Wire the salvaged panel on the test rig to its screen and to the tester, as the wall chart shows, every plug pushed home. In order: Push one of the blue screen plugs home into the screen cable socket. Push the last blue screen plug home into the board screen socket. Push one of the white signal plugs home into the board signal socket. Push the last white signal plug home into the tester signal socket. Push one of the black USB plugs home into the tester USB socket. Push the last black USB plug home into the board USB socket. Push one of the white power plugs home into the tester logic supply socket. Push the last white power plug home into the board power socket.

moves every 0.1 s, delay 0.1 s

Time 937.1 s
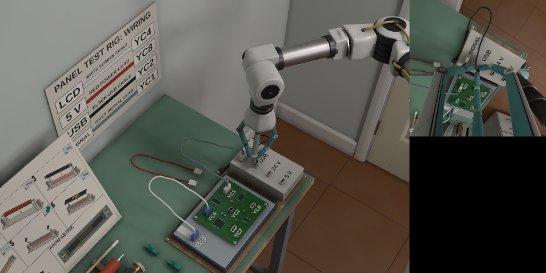C551 R531838501498600498576501435010t500487700i509504700m490505700e616761533

Ri498505499m508502495
hold
hold
hold
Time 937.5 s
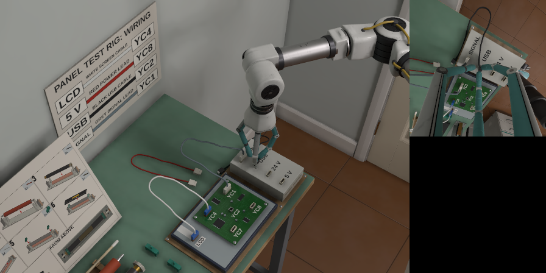C551 R531838501498600498576501435013t500487700i512510700m494508697e616761533

Ri502501500m495503500
Ri504502500m486508499
Ri506503500m487507498
Ri504501500m490505500
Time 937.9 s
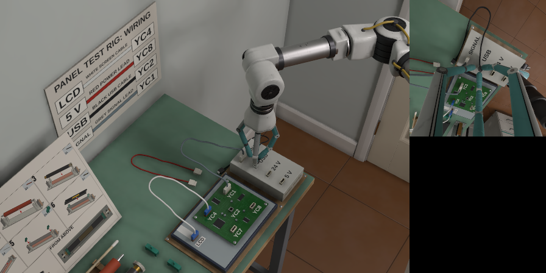C551 R531838501498600498576501435021t500487700i515511700m486513696e616761533

Ri501499500m498498503
Rm501496504
Ri499498500m503495503
Ri500499500
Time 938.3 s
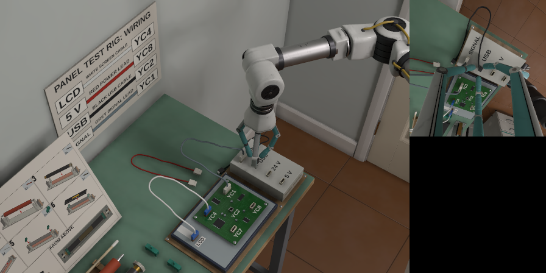C551 R531838501498600498576501435025t500487700i517511700m481512699e616761533

hold
hold
hold
hold
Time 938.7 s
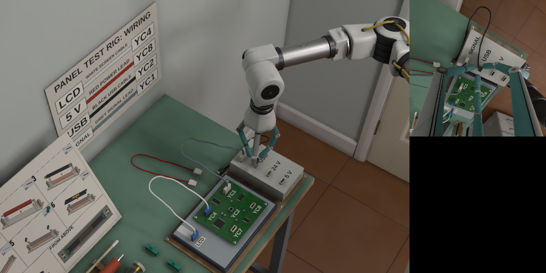C551 R531838501498600498576501435023t500487700i517510700m483510700e616761533

hold
hold
hold
R501498499
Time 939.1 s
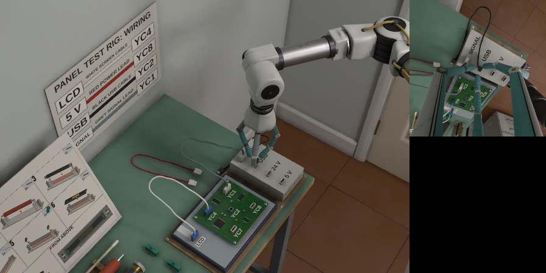C551 R531838501498600498576501435023t500487700i517510700m483510700e616761533

R502497499
R503496499
R503496499
hold
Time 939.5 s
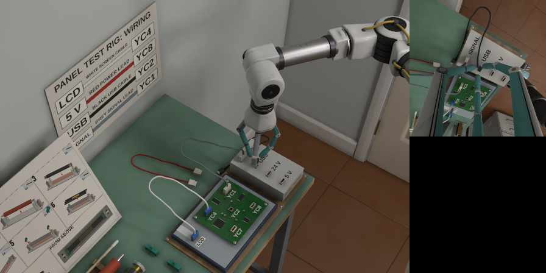C551 R531837501498600498576501435023t500487700i517510700m483510700e616761533

hold
hold
Ri504502500m510494500
Rm512493500
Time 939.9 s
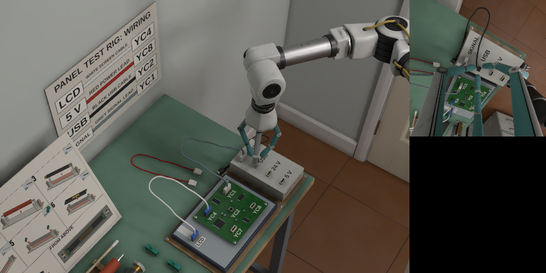C551 R532837502498600498576501435022t500487700i517511700m484509700e616761534

hold
hold
hold
hold
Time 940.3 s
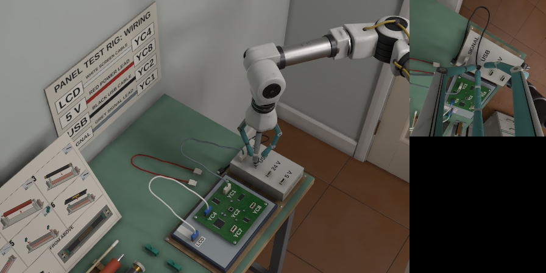C551 R532837502498600498576501435016t500487700i521512700m494503700e616761533

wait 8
R501499500
R501499501
hold
hold
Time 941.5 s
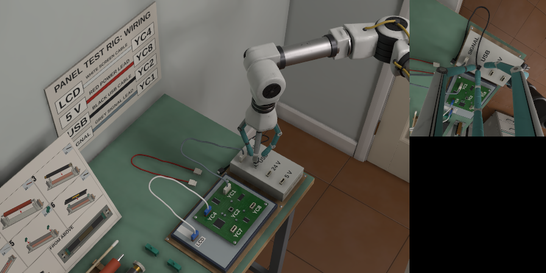C551 R532837502498600498576501435016t500487700i521512700m495503700e617761534

R500498499
hold
hold
hold
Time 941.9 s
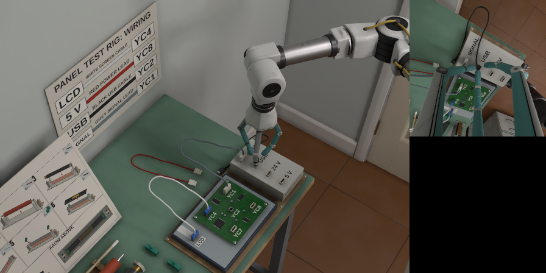C551 R532837502498600498576501435016t500487700i521512700m495503700e617761534

hold
R500500499
hold
hold
